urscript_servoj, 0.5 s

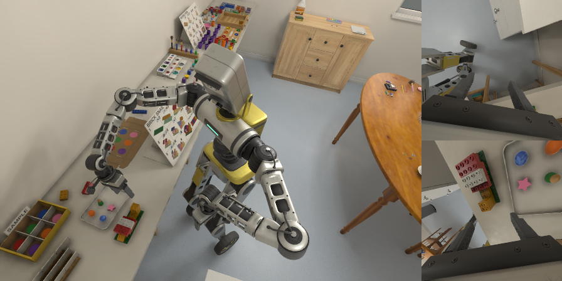R joints 94 25 -117 70 -54 68 4, 488 -109 914, -24 29 -93, 44 -82 -37, 79. L joints 96 64 -110 140 81 -79 -9, 279 210 947, 0 0 -100, 100 7 0, 74. Torso joints 453. Base. Camera 588 495 1892, -47 -49 -74, -79 61 10
servoj([1.6333, 0.4394, -2.0436, 1.2289, -0.9400, 1.1940, 0.0691]) # right
rq_move(71) # right
servoj([1.6778, 1.1130, -1.9229, 2.4516, 1.4055, -1.3722, -0.1569]) # left
rq_move(82) # left
set_torso([0.453])
set_base([0.000, 0.000, 0.0000])

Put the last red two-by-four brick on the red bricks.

servoj([1.6748, 0.9627, -2.0802, 1.5333, -0.8703, 1.1549, -0.0684]) # right
servoj([1.6835, 1.1135, -1.9184, 2.4538, 1.4137, -1.3777, -0.1565]) # left
set_torso([0.451])
set_base([0.000, 0.000, 0.0003])
